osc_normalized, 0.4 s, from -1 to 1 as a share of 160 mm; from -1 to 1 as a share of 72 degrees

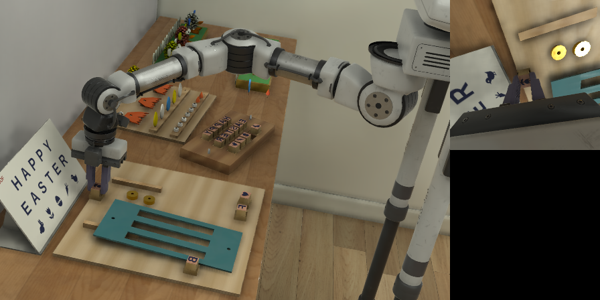R 834 133 838, 0 0 -100, -100 8 0, 20. Base. Camera 466 1363 1661, 7 -88 -48, -98 -15 13

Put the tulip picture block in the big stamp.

[-0.002, -0.003, 0.072, 0.000, 0.000, 0.004, 0.82, 0.000, 0.000, 0.000]
